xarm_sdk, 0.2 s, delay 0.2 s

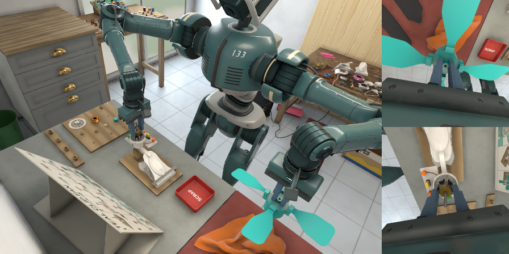R 425 -126 969, 0 1 -100, 100 8 0, 31. L 386 415 1076, 0 -1 -100, 2 -100 1, 13. Base. Camera 821 459 1615, -58 -47 -67, -68 73 7
right.set_servo_cartesian([424.8, -125.7, 969.1, -179.9, -0.4, 94.6])
right.set_gripper_position(237)
left.set_servo_cartesian([386.4, 414.7, 1076.1, 179.6, 0.3, 0.9])
left.set_gripper_position(99)
base.move(0.0, 0.0, 0.0)

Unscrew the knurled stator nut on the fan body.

right.set_servo_cartesian([424.8, -126.1, 969.1, -179.9, -0.4, 94.5])
right.set_gripper_position(0)
left.set_servo_cartesian([386.3, 414.6, 1076.4, 179.6, 0.3, 0.9])
left.set_gripper_position(0)
